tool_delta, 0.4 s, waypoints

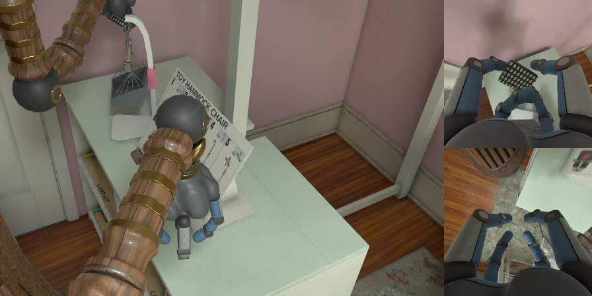R -42 745 605, -1 100 0, 99 1 13, 43, tips 0 -31 178, 31 0 179, 0 31 179, -31 0 179. L -311 719 1507, -9 75 65, 63 -46 62, 4, tips 0 50 179, 46 0 179, 0 26 113, -46 0 180. Base. Camera 1038, 3 65 76, 100 -5 0

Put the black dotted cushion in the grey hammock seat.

R499500500500500499499t500500500i500500500m500499500r501500500 L522420531495484525499t500500500i491500497m500500500r509501497 B500501500
